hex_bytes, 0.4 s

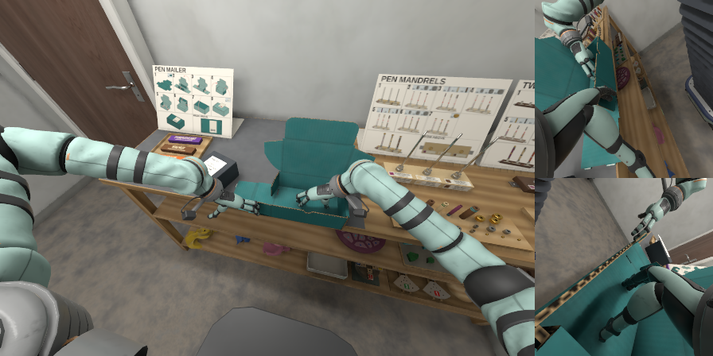R 133 501 331, -1 99 17, -99 -4 16, 76, tips 10 -8 104, 17 80 107, 3 81 106. L -117 480 282, -11 99 -2, -98 -12 -15, 81, tips 13 31 89, 18 -110 90, 3 -110 92. Base. Camera 1354, -2 74 67, 100 3 0

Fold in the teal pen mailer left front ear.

8008008008008008003E28008008008008008007FF8117FF5B26CB7D97E97BDA8400080080080080080080080A7F37FA800800800
